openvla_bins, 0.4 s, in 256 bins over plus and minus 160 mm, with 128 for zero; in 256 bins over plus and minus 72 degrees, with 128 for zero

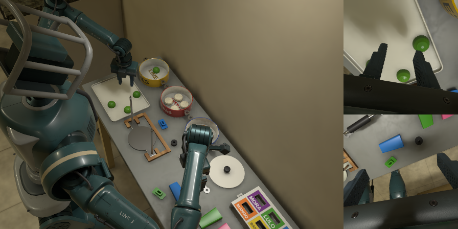R 67 184 1078, -3 60 80, 33 76 -56, 110. L -205 -145 1521, -4 60 80, 98 17 -8, 43. Base. Camera 1214, 4 -60 -80

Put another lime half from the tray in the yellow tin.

128 128 128 128 128 128 255 85 176 113 128 130 130 99 128 128 128
